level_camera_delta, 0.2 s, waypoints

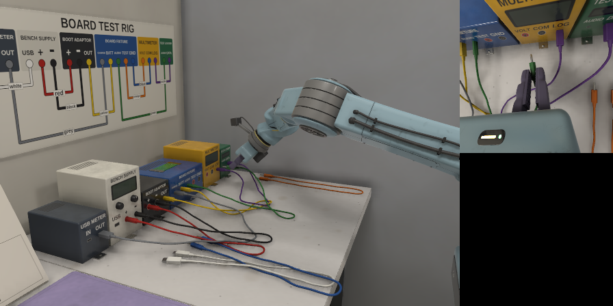R 15 315 1133, -66 71 23, 33 0 94, 8. Base. Camera 393, 0 24 97, 100 0 0

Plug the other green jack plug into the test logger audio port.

R521501548501510500492 B500500500
